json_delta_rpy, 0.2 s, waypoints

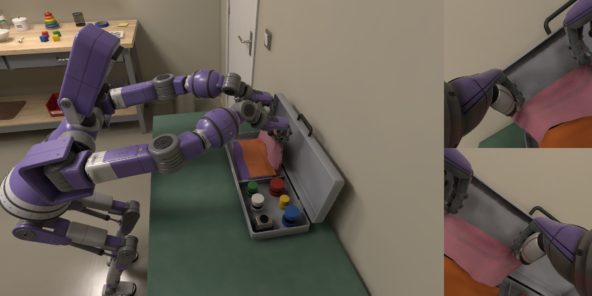R 818 -83 969, 31 0 -95, 95 0 31, 0, tips 15 41 123, 24 53 125, 6 55 124, -10 43 56. L 819 88 968, 30 0 -95, -95 0 -30, 0, tips 15 -41 123, 23 -52 125, 6 -52 124, -10 -43 56. Base. Camera 456 -856 1613, 13 76 -64, 99 -17 0

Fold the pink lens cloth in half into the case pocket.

{"right": {"position": {"x": 0.4, "y": 0.3, "z": -9.6}, "rotation": {"roll": -0.3, "pitch": -2.0, "yaw": 0.0}, "thumb": {"thumb_x": 1.3, "thumb_y": 6.8, "thumb_z": -2.2}, "index": {"index_x": -1.2, "index_y": -4.8, "index_z": -2.4}, "middle": {"middle_x": 0.6, "middle_y": -1.7, "middle_z": -1.6}, "ring": {"ring_x": 0.1, "ring_y": -0.8, "ring_z": 0.5}}, "left": {"position": {"x": 0.7, "y": -0.1, "z": -10.1}, "rotation": {"roll": 0.1, "pitch": -2.1, "yaw": 0.0}, "thumb": {"thumb_x": 1.1, "thumb_y": -7.5, "thumb_z": -2.7}, "index": {"index_x": -1.3, "index_y": 5.2, "index_z": -2.0}, "middle": {"middle_x": 0.7, "middle_y": 1.7, "middle_z": -1.2}, "ring": {"ring_x": 0.0, "ring_y": -0.3, "ring_z": 0.4}}, "base": {"forward": 0.4, "left": -0.4, "turn_left": 0.0}}
